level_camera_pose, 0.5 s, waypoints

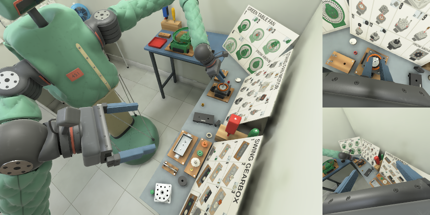R -104 300 162, 81 48 34, 39 0 -92, 110. L 235 695 638, 55 81 -21, -35 0 -94, 20. Camera 824, -15 81 56, 98 18 0
R474575290581548534539500408110 L559674409555581479465500406020

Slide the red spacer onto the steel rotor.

L564676422555581479465500406031
